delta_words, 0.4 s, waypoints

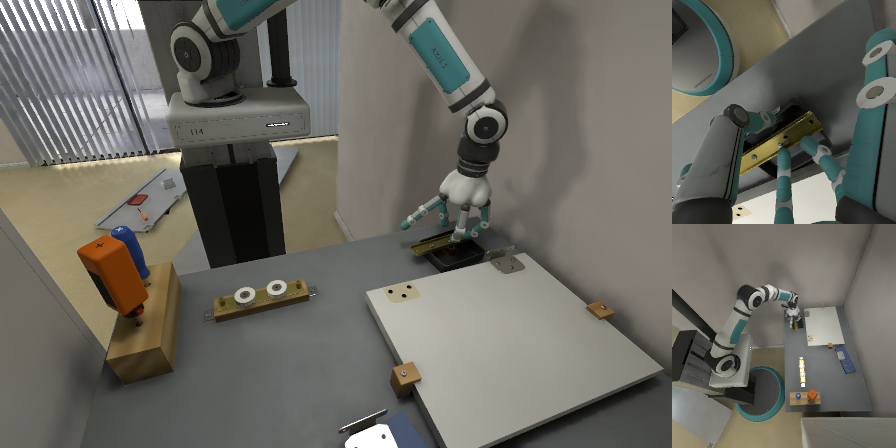R 281 441 584, 0 100 0, 38 0 -92, 42, tips 0 -29 147, 112 -36 129, 17 24 146, -17 24 147, -113 -37 129. Camera 493, 1 59 81, 100 -1 0

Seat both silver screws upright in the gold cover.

R left 1 down 2 away 3 close 1t500500499i500500500m500500500r500500500l499500500
